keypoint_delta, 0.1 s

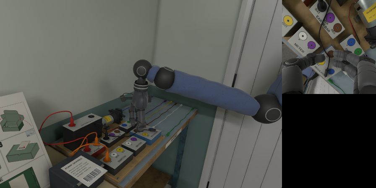R 18 420 751, -1 100 1, -25 -1 97, 20, tips 0 -22 159, 15 20 160, -15 21 160. Base. Camera 1304, 3 33 94, 100 -8 0

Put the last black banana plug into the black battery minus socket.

R519495503495501504506501497t500500500i500500500m500500500 B500500500
